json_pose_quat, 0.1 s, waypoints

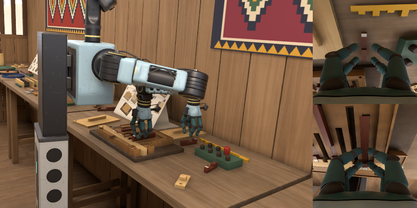R 266 -38 869, -2 10 -99, 21 -97 -11, 9, tips 19 -13 129, 19 12 130, -19 12 130, -19 -13 130. L 521 -45 864, 0 0 -100, 14 -99 0, 29, tips 19 23 131, 19 -23 131, -19 -22 131, -19 22 131. Base. Camera -260 -1290 1313, 42 88 -22, 91 -42 6
{"right": {"position": [0.266, -0.038, 0.869], "rotation": [0.053, -0.993, -0.107, 0.005], "gripper": 0.009, "thumb": [0.019, -0.013, 0.129], "index": [0.019, 0.012, 0.130], "middle": [-0.019, 0.012, 0.130], "ring": [-0.019, -0.013, 0.130]}, "left": {"position": [0.521, -0.045, 0.864], "rotation": [0.000, 0.997, 0.072, 0.000], "gripper": 0.029, "thumb": [0.019, 0.023, 0.131], "index": [0.019, -0.023, 0.131], "middle": [-0.019, -0.022, 0.131], "ring": [-0.019, 0.022, 0.131]}, "base": [0.000, 0.000, 0.000]}

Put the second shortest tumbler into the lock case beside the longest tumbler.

{"right": {"position": [0.267, -0.040, 0.865], "rotation": [0.043, -0.993, -0.107, 0.005], "gripper": 0.000, "thumb": [0.019, 0.012, 0.115], "index": [0.018, -0.027, 0.100], "middle": [-0.020, -0.027, 0.099], "ring": [-0.019, 0.026, 0.100]}, "left": {"position": [0.521, -0.044, 0.864], "rotation": [0.000, 0.998, 0.070, -0.002]}}
